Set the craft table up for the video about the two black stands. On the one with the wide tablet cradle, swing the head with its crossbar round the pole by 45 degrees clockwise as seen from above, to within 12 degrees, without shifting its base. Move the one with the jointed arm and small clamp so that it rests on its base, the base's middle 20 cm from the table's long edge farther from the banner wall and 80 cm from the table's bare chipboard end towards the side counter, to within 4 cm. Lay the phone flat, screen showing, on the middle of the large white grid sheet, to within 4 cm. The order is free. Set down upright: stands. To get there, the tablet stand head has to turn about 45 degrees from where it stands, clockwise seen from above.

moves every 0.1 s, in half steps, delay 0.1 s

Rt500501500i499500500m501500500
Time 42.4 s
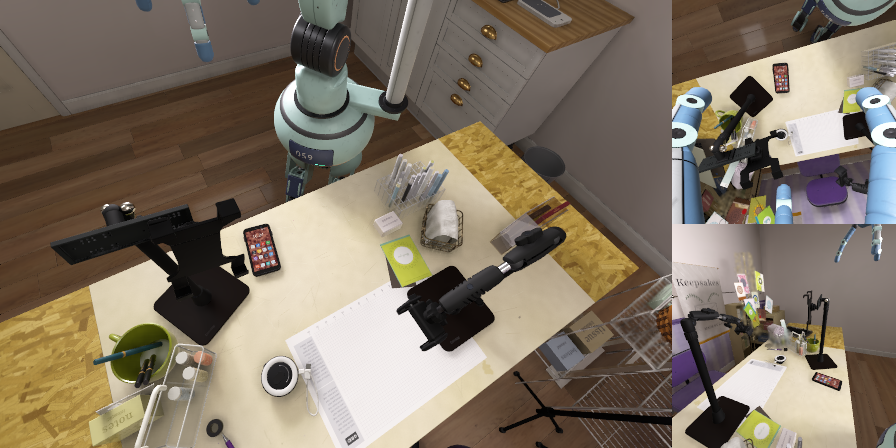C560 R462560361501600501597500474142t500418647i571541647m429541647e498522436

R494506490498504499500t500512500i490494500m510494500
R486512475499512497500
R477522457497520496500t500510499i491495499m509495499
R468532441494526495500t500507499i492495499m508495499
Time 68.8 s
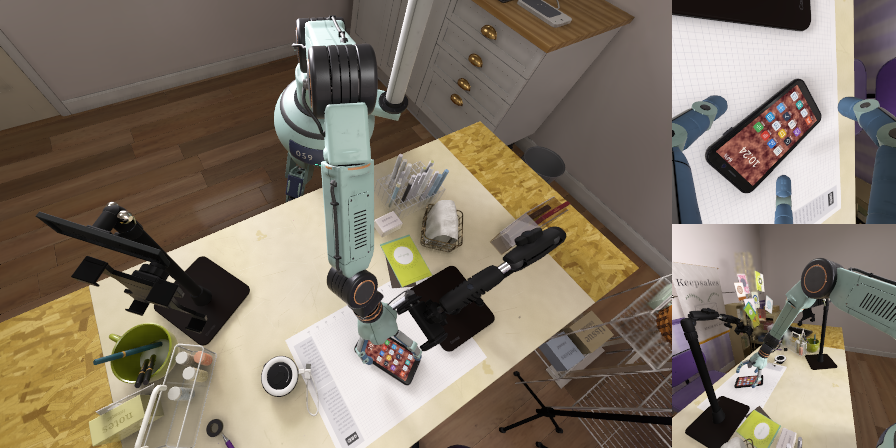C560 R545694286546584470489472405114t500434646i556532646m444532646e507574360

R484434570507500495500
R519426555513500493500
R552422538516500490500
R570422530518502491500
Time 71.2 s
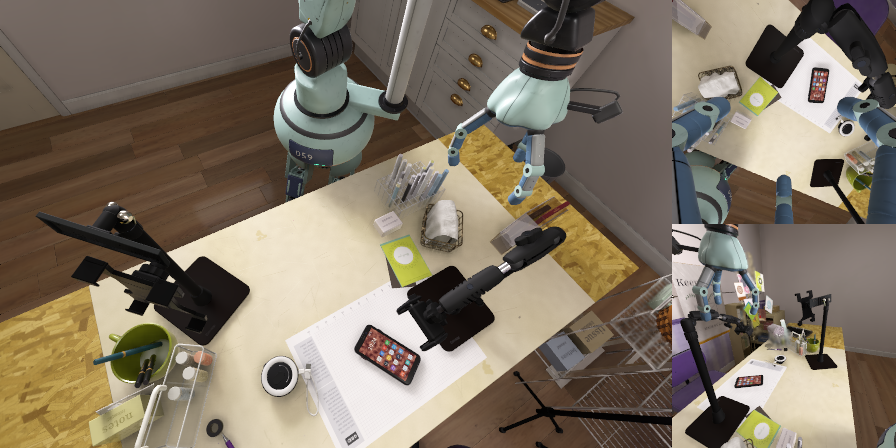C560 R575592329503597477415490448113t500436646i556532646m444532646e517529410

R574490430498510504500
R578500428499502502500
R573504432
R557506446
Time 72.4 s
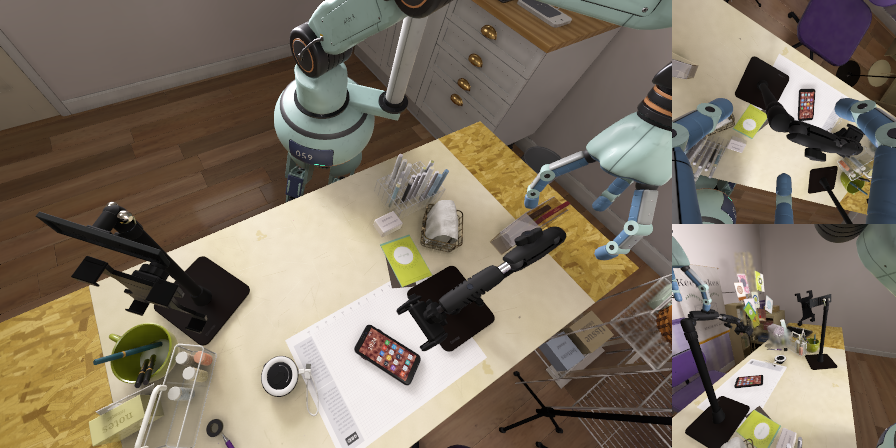C560 R596596309498598478414487451096t500444647i548528647m452528646e542552388

R497564496507500508500t500505500i489494500m511494500
R496562498508500506500t500504500i489494500m511494500
R499556497504500505500t500505500i495497500m504497500
R499552497503500504500t500507500i496497500m504497500
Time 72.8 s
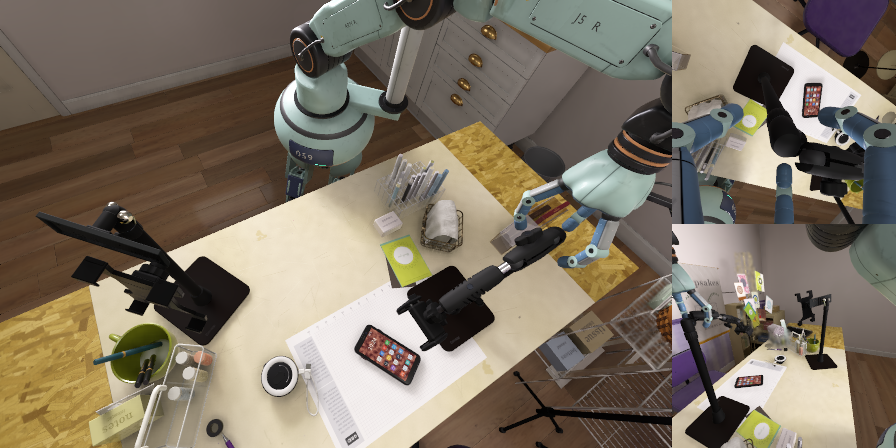C560 R595610308493598483414485451075t500450647i537522647m463522647e543555386

R500546500504500502500t500502500i496498500m504498500
R500542500504502502500t500513498i482490495m518490495
R500534500t500505500i499499500m501499500
R502520501t500505501
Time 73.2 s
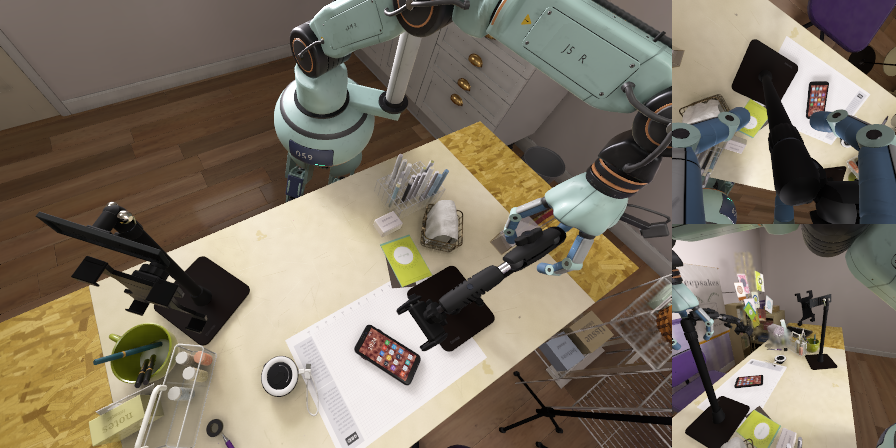C560 R595619308492598485414485451052t500460646i527516644m473516644e543557384

Rt500500501
R500500500
hold
Rt500505500i496498500m504498500
hold
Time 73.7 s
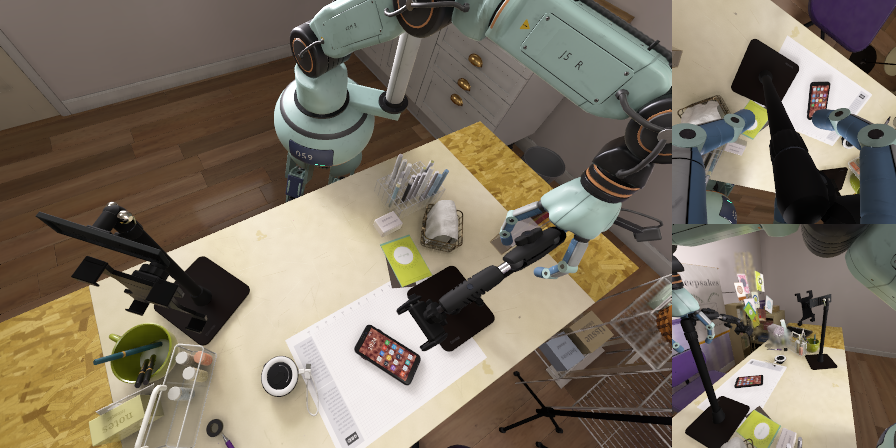C560 R595620308492598485414485451063t500460647i534520647m466519646e543557384

Rt500505500i496498500m504498500
Rt500505500i496498500m504498500
Rt500505500i496498500m504498500
Rt500505500i496498500m504498500
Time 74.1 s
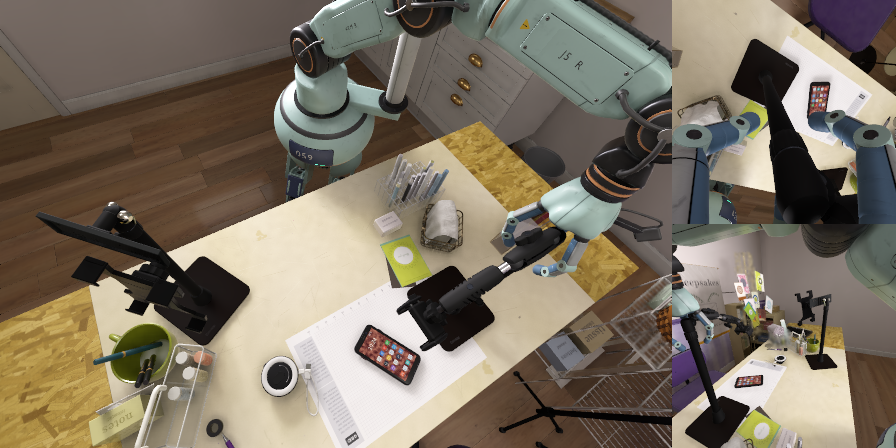C560 R595620308492598485414485451051t500467647i529517647m471517646e543557384

Rt500505500i496498500m504498500
Rt500505500i496498500m504498500
Rt500505500i496498500m504498500
Rt500505500i496498500m504498500
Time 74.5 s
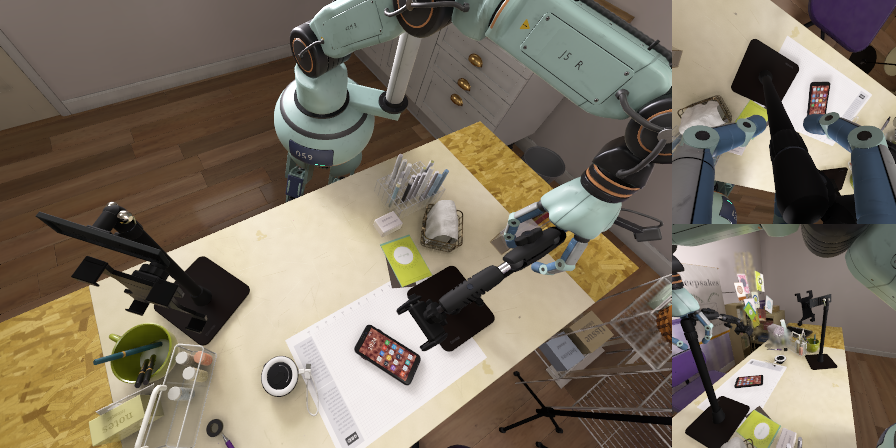C560 R595620308492598485414485451040t500473647i525514646m475514646e543557384

Rt500505500i496497500m504498500
Rt500505500i496497500m504498500
Rt500505500i496497500m504497500
Rt500503500i496498500m504497500
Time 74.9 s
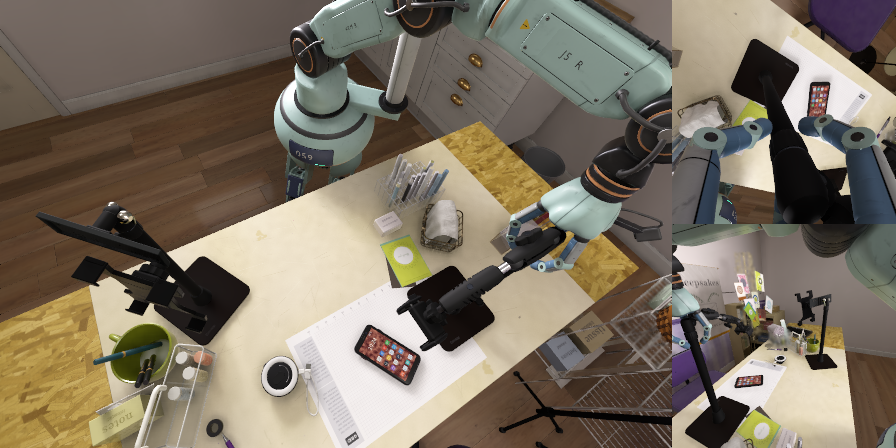C560 R595620308492598485414485451029t500479647i520511647m480512646e543557384

Rt500500499i496498500m504497500
Ri496498500m504498500
Ri500500499m504498500
Rm504498500
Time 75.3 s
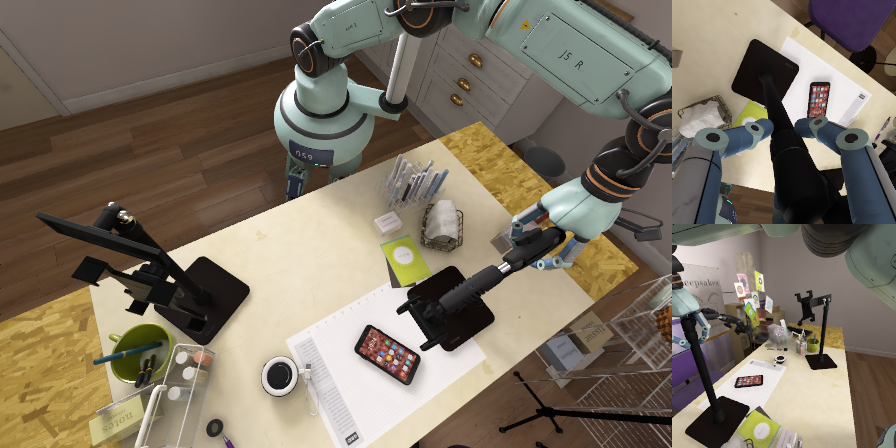C560 R595620308492598485414485451024t500479646i517510647m484509647e543557384

Rt500506498i491495496m508496496
Rt500517492i476487487m520489487
Rt500522488i471484481m526485481
Rt500521489
Rt500522488i471484480m526485480
Rt500524486i468482476m529483477
Rt500527484i465480472m532482473
Rt500528483i464480470m533481471
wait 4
R500496500
hold
hold
R497494501
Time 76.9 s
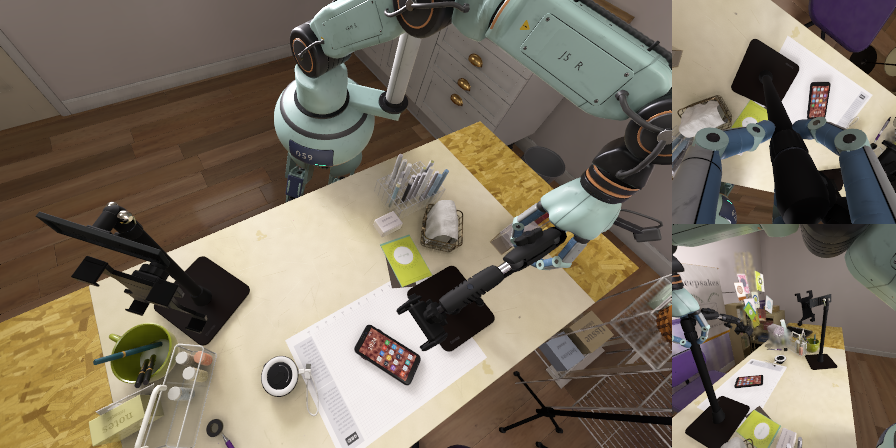C560 R595620308492599485414485451019t500482645i516509646m486507645e543557384

R493492501
R488490501
R486486502
R484484501
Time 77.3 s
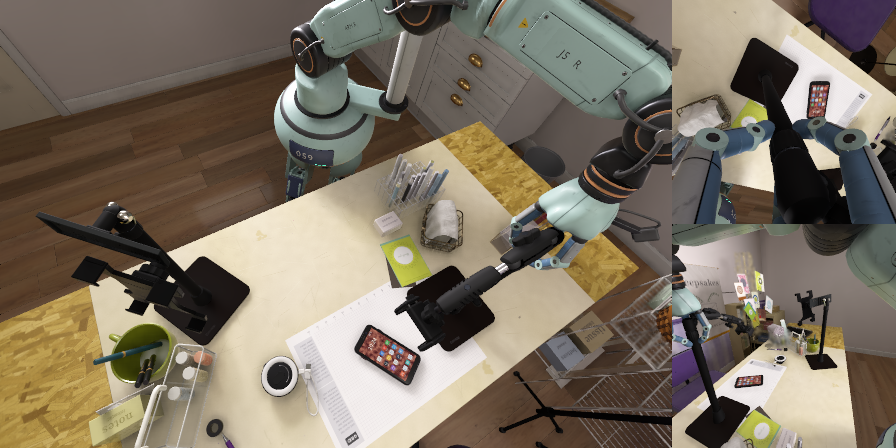C560 R593620308492599485414485451019t500482645i516509646m487507646e542555385

R483480502
R487474503
R490466502
R494456503
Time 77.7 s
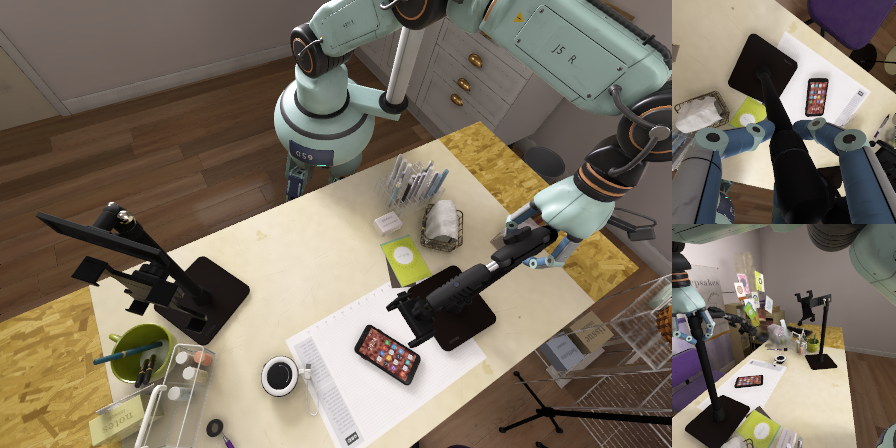C560 R591617308492599485414486451019t500482645i515510646m485506646e540554385

R497450505
R499440506
R500444504
R500458504
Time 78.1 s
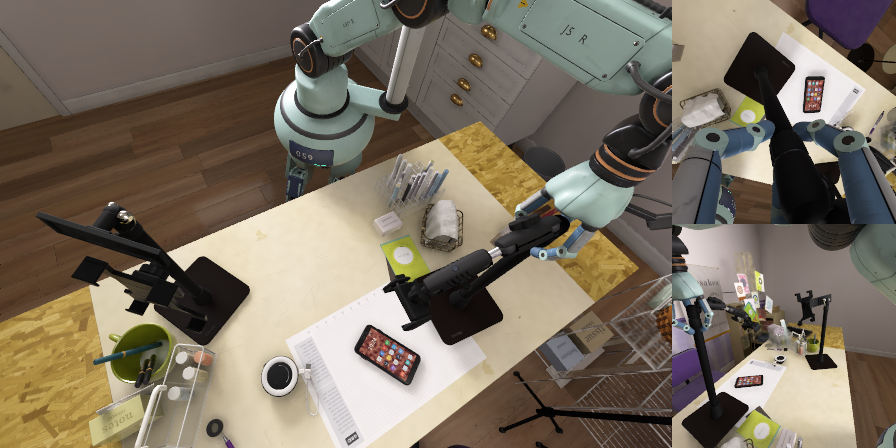C560 R591608308492599485414486451019t500482645i514510646m485506646e541554385

R498472504
R498478504
hold
hold
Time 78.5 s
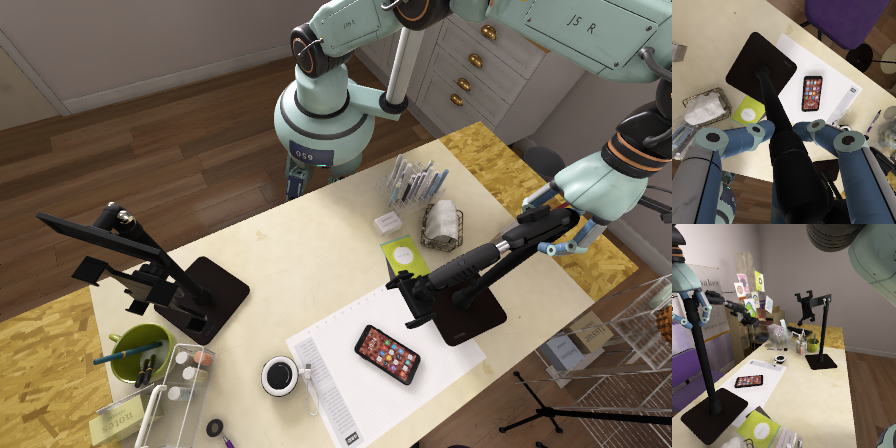C560 R591606308492599485414486451019t500482645i514510646m484506646e541554385

R495486506
R490486506
R483484507
R478484509
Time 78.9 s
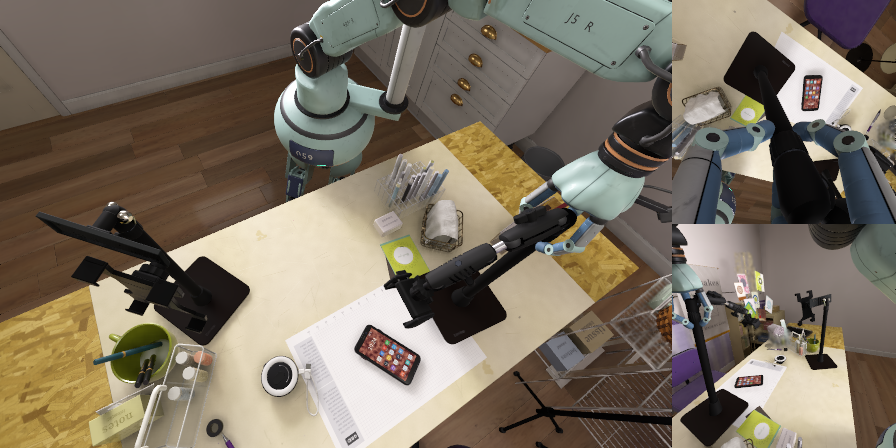C560 R589606308492599485414486451019t500482645i514510646m484506646e539553386

R469486511
R462486512
R454488515
R446488517
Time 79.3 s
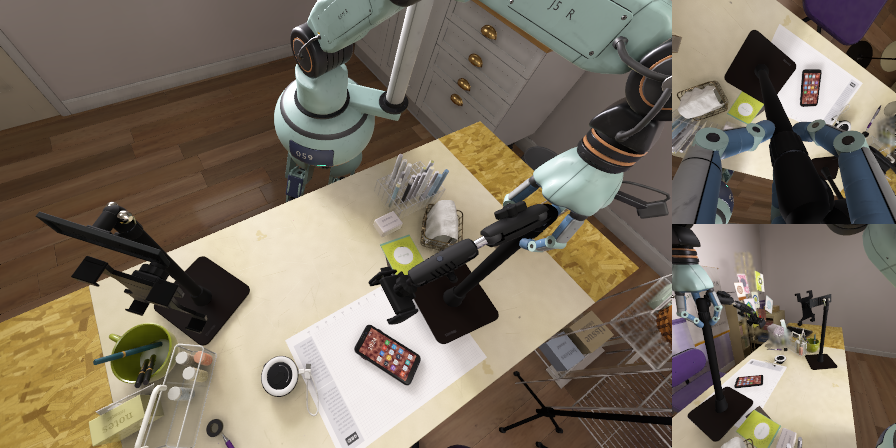C560 R581607310492599485414486451019t500482645i513510646m484506646e533546390

R440486521499500502500
R434484522
R426486525
R423486528
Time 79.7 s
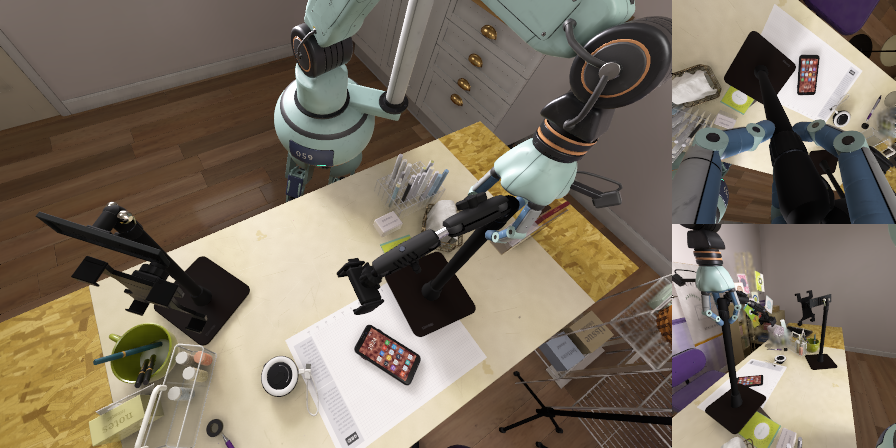C560 R567607314492599485414485451019t500482645i514510646m484506646e523537396

R416486531
R414484536
R415484542
R415484546
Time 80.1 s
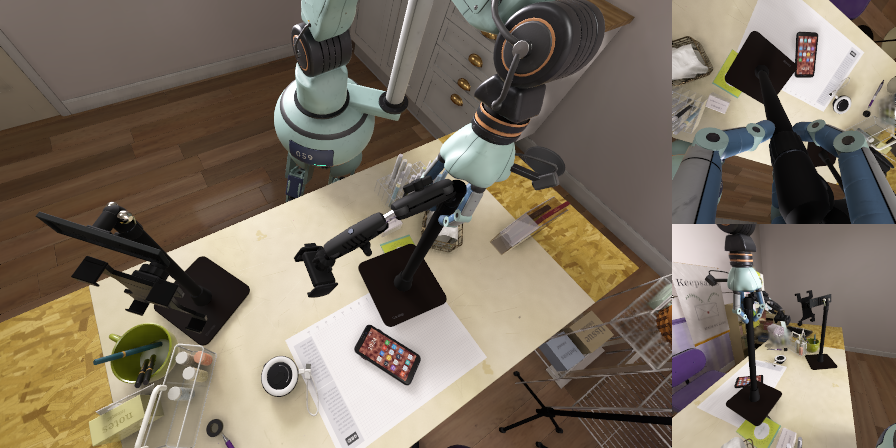C560 R549607322492599485414486451019t500482645i513510646m484505646e512530407

R414486548
R418486550
R421486553
R425486554
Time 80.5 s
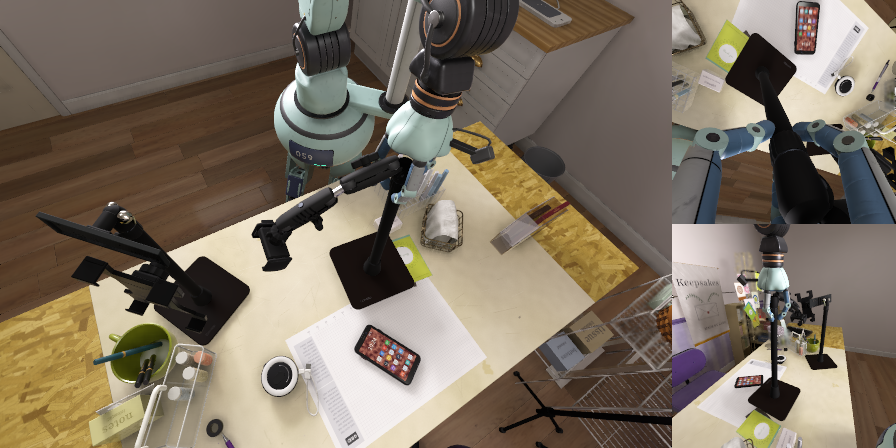C560 R530607332492599485414486451019t500482645i513510646m484505646e502524420

R433488551
R439492547
R447496542
R454502537
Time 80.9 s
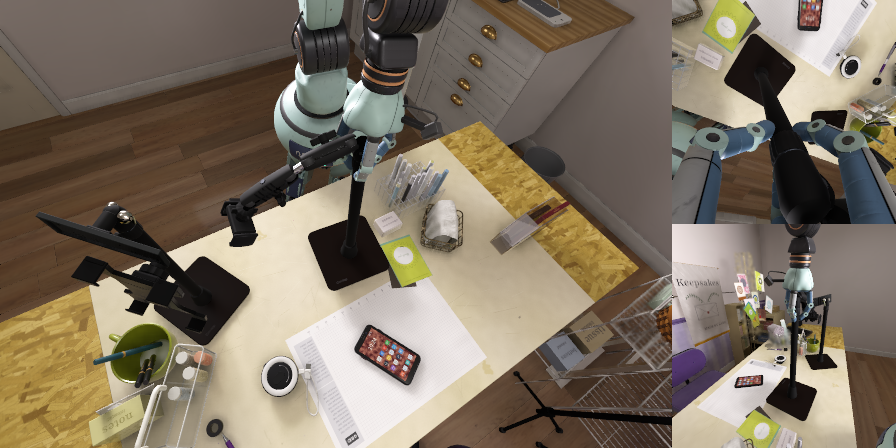C560 R517608342492599485414486451019t500482645i513510646m484505646e497522432

R460506533
R466508530
R475508523499500502500
R479510518
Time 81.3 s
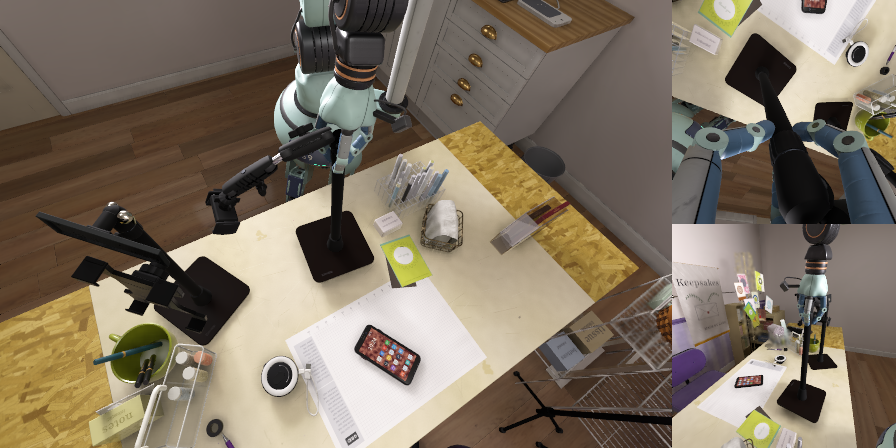C560 R509613348492599485414486451019t500482645i513510646m484505646e496521438

R486510513
R493508510
R497504505
R501500503
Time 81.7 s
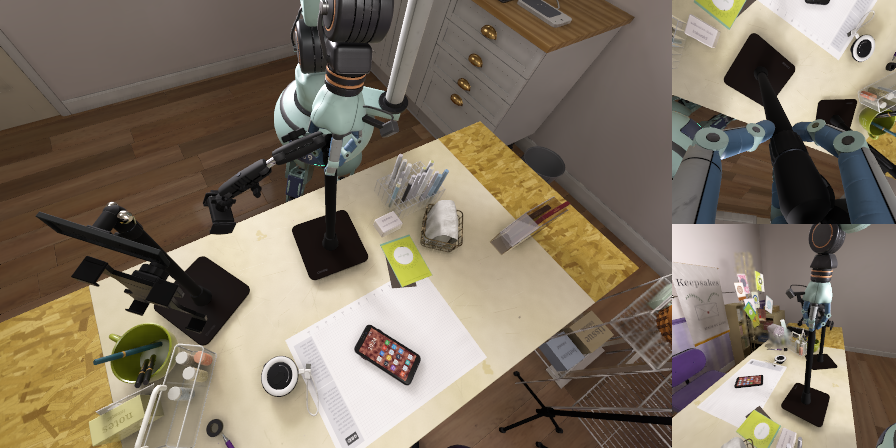C560 R507618350492599485414486451019t500482645i513510646m484505646e496521439

R501496503
R503494504
R505496503
R508496502
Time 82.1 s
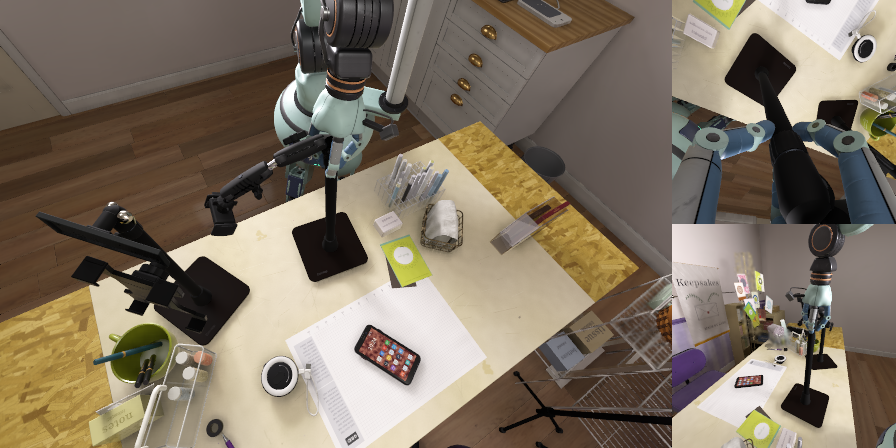C560 R508619350492599485414485451019t500482645i514510646m484505646e496521438

R510496503
R512496504
R512496504
R511496501
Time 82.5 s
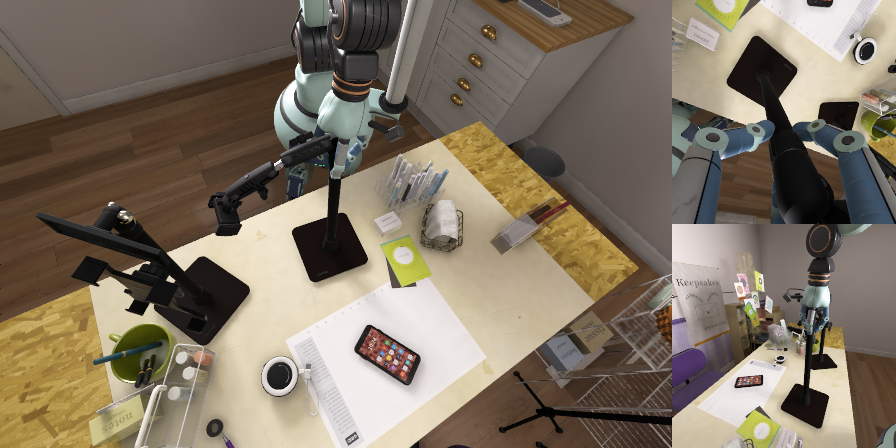C560 R510619351491599485414485451019t500482645i513510646m484505646e496522437

R507496499
R504494500
hold
hold
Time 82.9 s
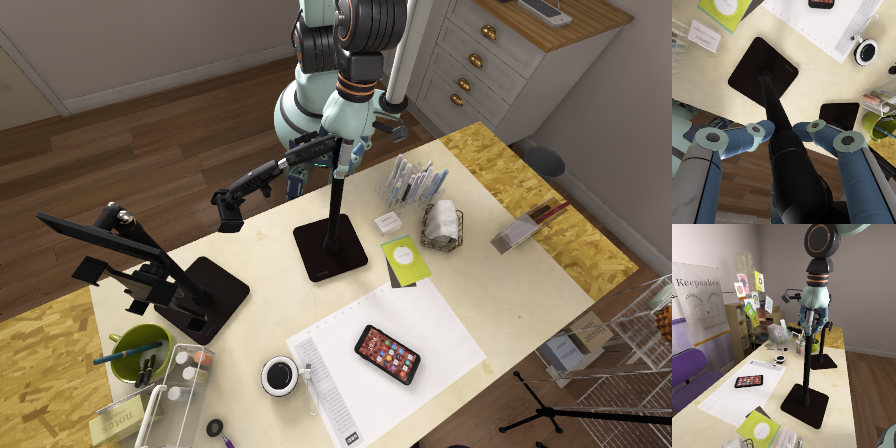C560 R511619351491598485414485451019t500481645i513510646m484505646e496522437

R501506498t500522488i474483480m529487480
Rt500508497i490494495m511495495
R498504499t500499500i501501500m499501500
Rt500497500i503501500m498502500
Rt500496500i504502500m497503500
